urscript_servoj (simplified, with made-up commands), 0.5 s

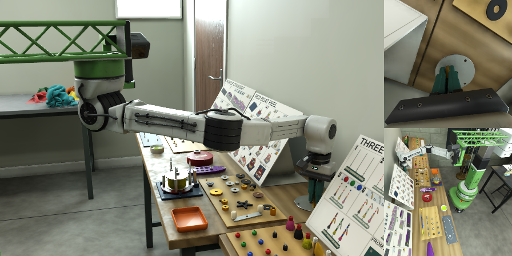R joints 50 87 -96 73 89 -83 -7, 935 -229 37, 0 0 -100, -50 87 0, 9. Torso joints 326. Base. Camera 208 -1072 564, 34 90 -27, 94 -35 -1
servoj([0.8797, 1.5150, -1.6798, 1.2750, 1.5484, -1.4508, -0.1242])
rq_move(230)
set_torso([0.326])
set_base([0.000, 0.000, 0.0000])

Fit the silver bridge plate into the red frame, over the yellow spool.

servoj([0.8951, 1.5795, -1.6151, 1.3104, 1.5891, -1.5306, -0.1044])
rq_move(255)
set_base([0.000, 0.000, 0.0001])
